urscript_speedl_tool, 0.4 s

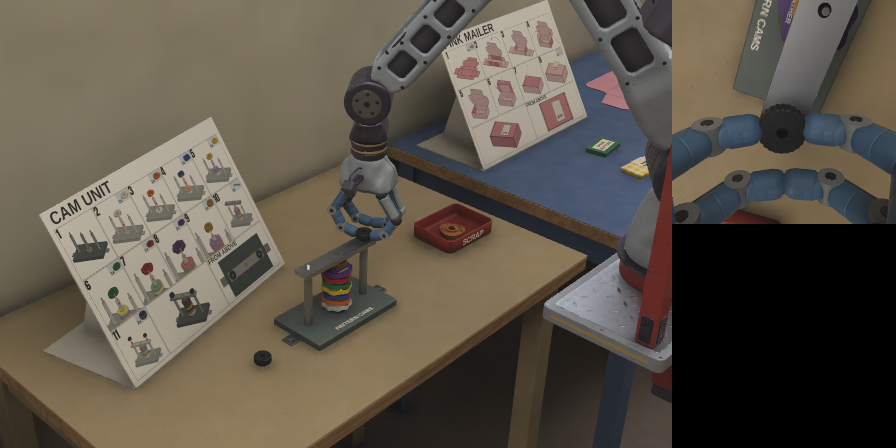R 59 841 1462, 1 100 0, -92 1 39, 21, tips 19 -19 131, 18 18 131, -18 6 127, -18 -6 127. Base. Camera 1746, 0 49 87, 100 -1 0

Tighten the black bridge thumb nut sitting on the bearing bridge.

speedl(in_tool([0.011, -0.031, 0.000, 0.00, 0.01, 1.82]), a=5)
rq_move(243)
set_thumb([0.000, 0.000, 0.000])
set_index([0.000, 0.000, 0.000])
set_middle([0.000, 0.000, 0.000])
set_ring([0.000, 0.000, 0.000])
set_base([0.000, 0.000, 0.000])
